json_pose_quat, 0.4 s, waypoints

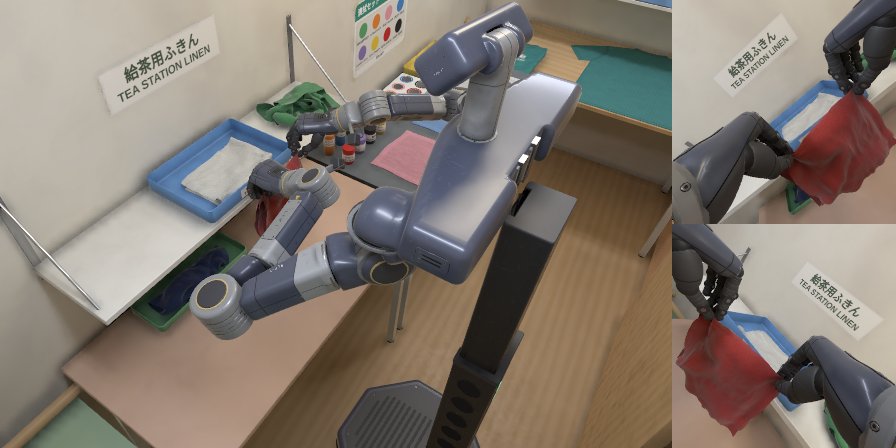R 501 -78 446, 38 20 -90, 79 44 43, 0, tips 13 38 124, 18 52 126, 4 52 126, -13 47 122, -28 49 110. L 472 78 446, 43 -6 -90, -89 13 -44, 0, tips 14 -40 124, 20 -52 126, 4 -51 126, -12 -47 122, -28 -49 109. Base. Camera -180 741 1279, 39 -57 -72, -82 -57 0
{"right": {"position": [0.501, -0.078, 0.446], "rotation": [0.116, 0.495, 0.840, 0.190], "gripper": 0.000, "thumb": [0.013, 0.038, 0.124], "index": [0.018, 0.052, 0.126], "middle": [0.004, 0.052, 0.126], "ring": [-0.013, 0.047, 0.122], "little": [-0.028, 0.049, 0.110]}, "left": {"position": [0.472, 0.078, 0.446], "rotation": [0.147, -0.636, 0.738, -0.169], "gripper": 0.000, "thumb": [0.014, -0.040, 0.124], "index": [0.020, -0.052, 0.126], "middle": [0.004, -0.051, 0.126], "ring": [-0.012, -0.047, 0.122], "little": [-0.028, -0.049, 0.109]}, "base": [0.000, 0.000, 0.000]}

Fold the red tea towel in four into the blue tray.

{"right": {"position": [0.501, -0.077, 0.460], "rotation": [0.121, 0.498, 0.837, 0.194], "thumb": [0.019, 0.068, 0.110], "index": [0.020, 0.035, 0.119], "middle": [0.005, 0.044, 0.121], "little": [-0.027, 0.049, 0.110]}, "left": {"position": [0.473, 0.080, 0.460], "rotation": [0.151, -0.632, 0.741, -0.172], "gripper": 0.001, "thumb": [0.019, -0.068, 0.111], "index": [0.019, -0.033, 0.118], "middle": [0.005, -0.042, 0.121]}}
